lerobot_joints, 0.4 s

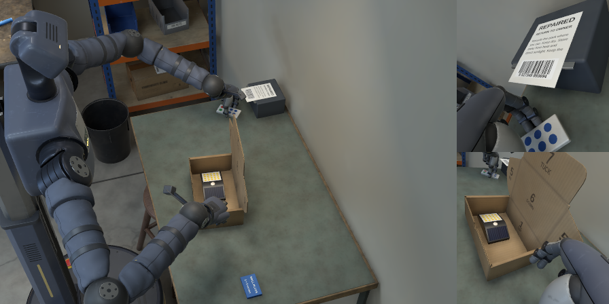R joints 36 79 -51 126 83 -44 11, 409 -236 160, -14 21 -97, 82 57 1, 78, tips 15 0 125, 23 93 125, 7 93 126, -10 40 66, -22 39 60. L joints 64 40 -89 73 35 -71 100, 636 343 15, 2 1 -100, -64 -77 -2, 35, tips 14 -14 124, 24 -65 125, 6 -64 125, -10 -40 62, -21 -40 56. Torso joints 739. Base. Camera 221 -1229 1543, 17 66 -74, 97 -25 0
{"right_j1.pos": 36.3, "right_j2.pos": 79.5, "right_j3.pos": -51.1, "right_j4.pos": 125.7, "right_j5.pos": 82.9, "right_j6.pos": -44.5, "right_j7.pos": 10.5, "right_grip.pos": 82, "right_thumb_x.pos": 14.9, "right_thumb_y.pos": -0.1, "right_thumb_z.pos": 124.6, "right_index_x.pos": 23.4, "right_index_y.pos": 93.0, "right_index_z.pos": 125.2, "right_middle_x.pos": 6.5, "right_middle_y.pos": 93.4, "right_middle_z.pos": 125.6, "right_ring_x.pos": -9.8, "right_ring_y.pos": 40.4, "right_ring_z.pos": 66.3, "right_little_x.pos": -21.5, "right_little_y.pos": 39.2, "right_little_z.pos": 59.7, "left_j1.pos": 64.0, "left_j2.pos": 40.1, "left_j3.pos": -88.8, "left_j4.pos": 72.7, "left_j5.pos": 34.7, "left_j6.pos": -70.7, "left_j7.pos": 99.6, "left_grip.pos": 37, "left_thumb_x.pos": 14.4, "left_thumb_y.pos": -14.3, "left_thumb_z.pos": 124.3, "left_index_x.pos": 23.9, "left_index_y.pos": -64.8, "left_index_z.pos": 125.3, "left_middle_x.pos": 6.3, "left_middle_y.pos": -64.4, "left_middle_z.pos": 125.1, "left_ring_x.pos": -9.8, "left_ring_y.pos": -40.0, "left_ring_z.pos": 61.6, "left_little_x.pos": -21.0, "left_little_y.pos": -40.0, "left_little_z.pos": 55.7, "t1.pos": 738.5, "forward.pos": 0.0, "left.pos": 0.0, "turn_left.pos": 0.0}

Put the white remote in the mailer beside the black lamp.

{"right_j1.pos": 36.3, "right_j2.pos": 79.6, "right_j3.pos": -51.1, "right_j4.pos": 125.9, "right_j5.pos": 82.9, "right_j6.pos": -44.4, "right_j7.pos": 10.6, "right_grip.pos": 81, "right_thumb_x.pos": 15.0, "right_thumb_y.pos": 0.0, "right_thumb_z.pos": 124.6, "right_index_x.pos": 23.4, "right_index_y.pos": 93.0, "right_index_z.pos": 125.1, "right_middle_x.pos": 6.5, "right_middle_y.pos": 93.9, "right_middle_z.pos": 125.0, "right_ring_x.pos": -9.8, "right_ring_y.pos": 40.5, "right_ring_z.pos": 66.3, "right_little_x.pos": -21.0, "right_little_y.pos": 39.3, "right_little_z.pos": 58.9, "left_j1.pos": 65.3, "left_j2.pos": 41.5, "left_j3.pos": -88.2, "left_j4.pos": 75.8, "left_j5.pos": 34.8, "left_j6.pos": -73.5, "left_j7.pos": 99.2, "left_grip.pos": 21, "left_thumb_x.pos": 15.4, "left_thumb_y.pos": -33.4, "left_thumb_z.pos": 121.3, "left_index_x.pos": 23.0, "left_index_y.pos": -57.0, "left_index_z.pos": 123.1, "left_middle_x.pos": 5.7, "left_middle_y.pos": -57.8, "left_middle_z.pos": 122.0, "left_ring_x.pos": -9.8, "left_ring_y.pos": -40.9, "left_ring_z.pos": 57.8, "left_little_x.pos": -21.2, "left_little_y.pos": -40.8, "left_little_z.pos": 53.0, "t1.pos": 738.3, "forward.pos": -0.1, "left.pos": 0.0, "turn_left.pos": 0.0}
